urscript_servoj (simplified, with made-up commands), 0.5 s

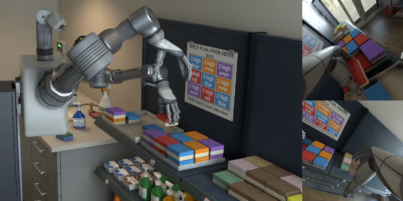R joints 143 102 -106 140 98 -77 64, 466 -314 417, 0 0 -100, 100 0 0, 104, tips 9 -10 133, 25 112 135, 7 113 135, -11 113 131. L joints 54 53 -42 108 89 -71 -23, 628 155 115, 3 1 -100, -19 98 0, 98, tips 9 8 134, 25 -106 137, 6 -106 136, -11 -103 131. Torso joints 920. Base. Camera -84 -1800 733, 30 92 -25, 95 -30 3
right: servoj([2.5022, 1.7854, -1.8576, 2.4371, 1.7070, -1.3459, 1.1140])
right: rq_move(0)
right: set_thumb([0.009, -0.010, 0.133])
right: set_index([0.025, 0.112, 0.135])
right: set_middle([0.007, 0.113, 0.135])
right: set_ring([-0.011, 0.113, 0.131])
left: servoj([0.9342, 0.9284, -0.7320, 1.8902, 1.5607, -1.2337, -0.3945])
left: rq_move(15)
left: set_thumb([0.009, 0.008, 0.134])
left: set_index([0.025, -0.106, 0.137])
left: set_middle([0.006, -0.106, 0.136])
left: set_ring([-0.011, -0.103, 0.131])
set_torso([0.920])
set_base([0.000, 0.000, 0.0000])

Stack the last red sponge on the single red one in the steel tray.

left: servoj([0.9564, 0.8657, -0.7719, 1.9696, 1.4729, -1.2210, -0.2457])
left: rq_move(56)
left: set_thumb([0.009, 0.001, 0.136])
left: set_index([0.025, -0.104, 0.137])
left: set_middle([0.006, -0.105, 0.136])
set_base([0.000, 0.000, 0.0001])
